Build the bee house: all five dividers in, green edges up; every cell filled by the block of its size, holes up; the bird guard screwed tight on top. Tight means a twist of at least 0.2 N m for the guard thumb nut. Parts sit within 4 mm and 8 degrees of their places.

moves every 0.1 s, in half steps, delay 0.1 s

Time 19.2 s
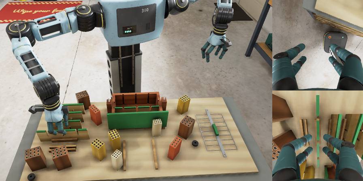C543 R423686393500600500496500600026t519479631i519521631m481521631r481479631e384615457 L601663490500600500406500465059t519538631i519462631m481462631r481538631e612589563

R501512504t500504500i500496500m500495500r500505500
R501524504
R501528504t500504500i500496500m500495500r500505500
R498520502t500504500i500496500m500495500r500505500
R498510502t500504500i500496500m500495500r500505500
Rt500504500i500496500m500495500r500505500
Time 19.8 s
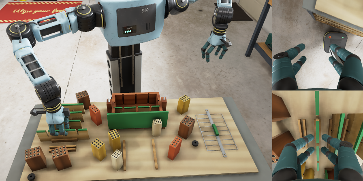C543 R424690393500600500496500600017t519484631i519517631m481516631r481485631e385615456 L601663489500600500406500465059t519538631i519462631m481462631r481538631e612589563

Rt500504500i500496500m500495500r500505500
Rt500504500i500496500m500495500r500505500
Rt500504500i500496500m500495500r500505500
Rt500504500i500496500m500499500r500501500
R500498502t500499500i500496500m500500499
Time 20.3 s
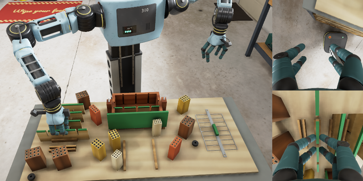C543 R424690393500600500496500600005t519490631i519511631m481510632r481490632e385615456 L601663490500600500406500465059t519538631i519462631m481462631r481538631e612589563

R500494502t500504498i500493497m500491496r500509496
R500478502t500515492i500477488m500474486r500526486
R500456502t500525485i500466475m500462474r500538473
R500424502t500527482i500463470m500460468r500540467
R500398502t500526483
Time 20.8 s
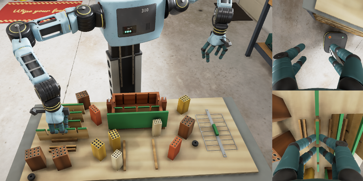C543 R424687393500600500496500600000t519492630i519508630m481508631r481492631e384615457 L601663489500600500406500465059t519538631i519462631m481462631r481538631e612589563

R501372504
R507358505r500539468
R526356515t500525484
R550368526
R584406544
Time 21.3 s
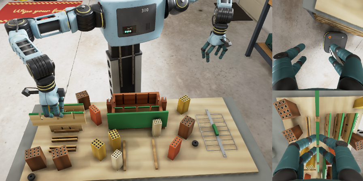C543 R425661394500600499496501600000t519493629i519508630m481508631r481493631e383612459 L600663490500600500406500465059t519538631i519462631m481462631r481538631e612589563

R612446559e525492460 Le500498500
R630478567e532492455
R637492572
R639498572
R640500574
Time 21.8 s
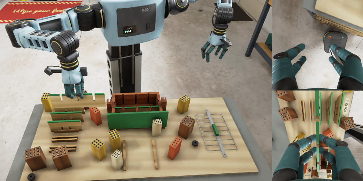C543 R448648405500600499496501600000t519493629i519508630m481508631r481493631e388610451 L601663490500600500406500465059t519538631i519462631m481462631r481538631e612588563

R639500572
R640500574
R640500574e605494424
R640502574e614490430 Le502504500
R635512572
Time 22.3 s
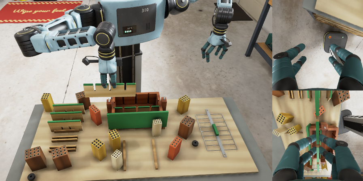C543 R478649420499600499496501600000t519493629i519508630m481508631r481493631e405610434 L601663489500600500406500465059t519538631i519462631m481462631r481538631e612588563

R626532568
R592564551
R551594530
R519598514
R502582508
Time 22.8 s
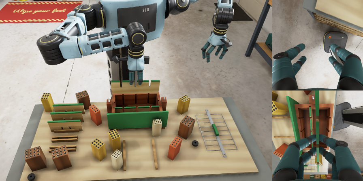C543 R502658432499600500496500600000t519493629i519508630m481508631r481493631e426612425 L601664490500600500406500465059t519538631i519462631m481462631r481538631e612589563

R499550504
R498524502
hold
hold
hold
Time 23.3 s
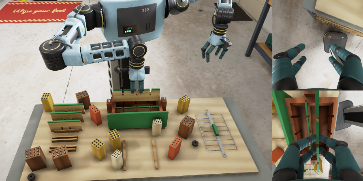C543 R502669432500600500496500600000t519493629i519508630m481508631r481493631e426617425 L601663490500600500406500465059t519538631i519462631m481462631r481538631e612589563

hold
hold
R496498503
R495498503
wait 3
R498504500502500500500
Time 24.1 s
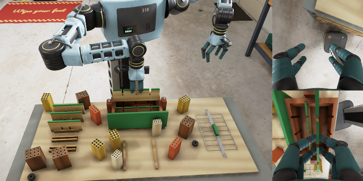C543 R502669432500600500496500600000t519493629i519508630m481508631r481493631e426617425 L601663490500600500406500465059t519538631i519462631m481462631r481538631e612589563

R498506498504500497500
R498508500
R498506500
R498506502
R498506500
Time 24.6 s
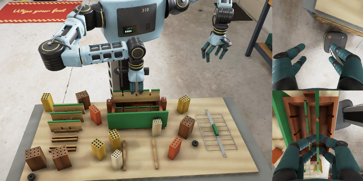C543 R502670432501600502496498600000t519493629i519508630m481508631r481493631e425618425 L601663490500600500406500465059t519538631i519462631m481462631r481538631e612589563

R498506500
R496506501
hold
hold
R498500502
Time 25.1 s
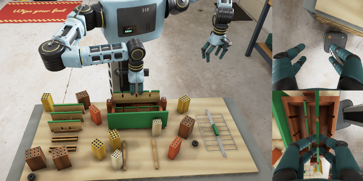C543 R502672432501600502496499600000t519493629i519508630m481508631r481493631e425619425 L601663490500600500406500465059t519538631i519462631m481462631r481538631e612589563

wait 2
R498512500502500500500
R498526500504500499500t500524485i500463470r500540467
R498544500
R498554500
R498562502
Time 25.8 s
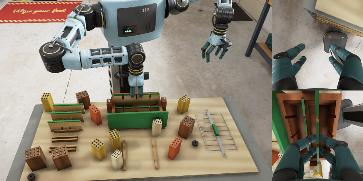C543 R502677432501600503496497600000t519493629i519508630m481508631r481493631e425620426 L601663490500600500406500465059t519538631i519462631m481462631r481538631e612589563

R498560502500500500500
R496550503
R498534502
R496518503
R498508502
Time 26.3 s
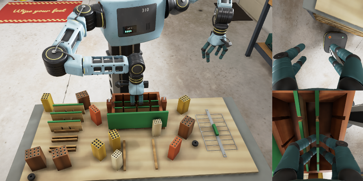C543 R502687432501600504496496600000t519493629i519508630m481508631r481493631e425625426 L601663490500600500406500465059t519538631i519462631m481462631r481538631e612589563

hold
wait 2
R498500500t500513494i500479488m500477488r500523487
Rt500499500i500500501m500500501r500499500
R498496500t500498500i500502500m500502500r500498500e502492498
R498490500t500496500i500504500m500504500r500496500
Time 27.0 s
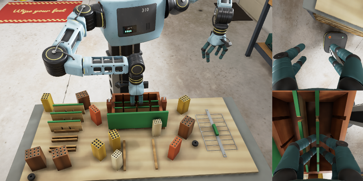C543 R502688432501600503496497600001t519492630i519509630m481509631r481492631e425626426 L601663490500600500406500465059t519538631i519462631m481462631r481538631e612589563

R498468502t500490500i500510499m500511499r500488499
R494440501t500488500i500512499m500512499r500487499
R470418492t500492501i500508501m500509500r500491500
R439412482i500504501m500504500
R400430469
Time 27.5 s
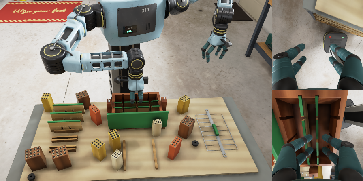C543 R502682432501600503496497600022t519480630i519519630m481519631r481480631e423622426 L601663490500600500406500465059t519538631i519462631m481462631r481538631e612589563

R368456464498500500500
R346480466498500502500
R339492473
R337496482r500501500
R337498490498500502500
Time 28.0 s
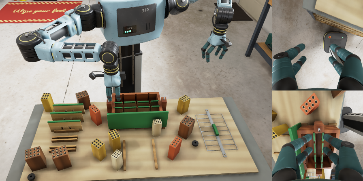C543 R474670425502600502496498600026t519479631i519521631m481521631r481478631e398616440 L601663490500600500406500465059t519538631i519462631m481462631r481538631e612589563

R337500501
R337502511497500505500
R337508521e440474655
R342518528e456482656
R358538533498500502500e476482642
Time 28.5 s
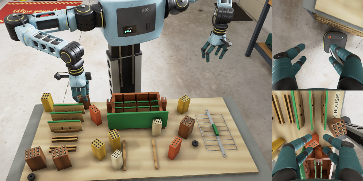C543 R440670425501600501496499600026t519479631i519521631m481521631r481479631e378610471 L601663490500600500406500465059t519538631i519462631m481462631r481538631e612589563

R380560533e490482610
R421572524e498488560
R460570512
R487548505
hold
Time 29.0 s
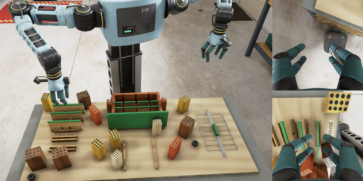C543 R417682430501600500496500600025t519479631i519521631m481521631r481479631e375607491 L600663490500600500406500465059t519538631i519462631m481462631r481538631e612589563

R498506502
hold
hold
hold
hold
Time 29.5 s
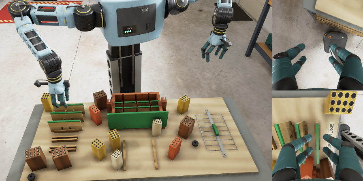C543 R417685431500600500496500600025t519479631i519521631m481521631r481479631e375607491 L601663490500600500406500465059t519538631i519462631m481462631r481538631e612589563

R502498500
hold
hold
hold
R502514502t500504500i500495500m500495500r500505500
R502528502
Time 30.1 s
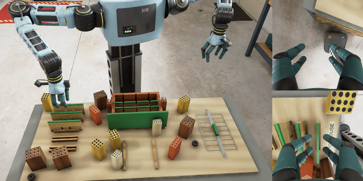C543 R417685430500600500496500600025t519479631i519521631m481521631r481479631e375607490 L601663490500600500406500465059t519538631i519462631m481462631r481538631e612589563

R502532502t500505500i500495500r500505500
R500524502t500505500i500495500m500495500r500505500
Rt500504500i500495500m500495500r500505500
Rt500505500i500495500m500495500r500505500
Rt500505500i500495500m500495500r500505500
